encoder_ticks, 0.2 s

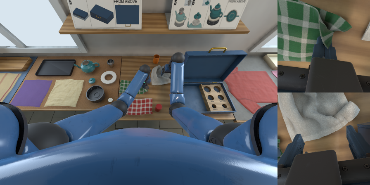R joints 3 24 92 1 -103 -3, 608 -240 110, 21 0 -98, 0 -100 0, 90. L joints -29 30 66 1 -96 29, 543 -45 17, -1 -1 -100, 0 -100 1, 5. Torso joints 678. Base. Head 0 63. Camera 94 0 784, 45 0 -89, 0 -100 0
2082,2317,3094,2058,870,2016,90,1717,2385,2803,2056,957,2381,5,678,0,0,2048,2049,2764

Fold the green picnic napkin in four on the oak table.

2082,2317,3095,2058,870,2016,90,1725,2379,2845,2066,927,2376,1,678,0,0,2048,2049,2764
